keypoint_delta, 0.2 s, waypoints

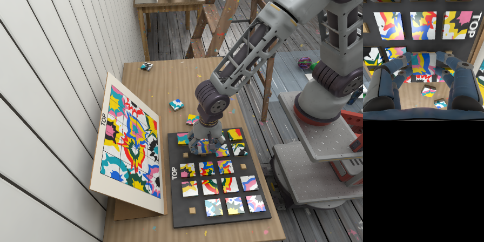R 78 679 427, -1 100 0, -99 -1 -10, 45, tips 19 -30 147, 18 31 146, -18 31 146, -18 -30 146. Camera 746, -1 78 63, 100 1 0

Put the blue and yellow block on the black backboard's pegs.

R500500497485500496513500499t500510498i500486497m500486497r500514497
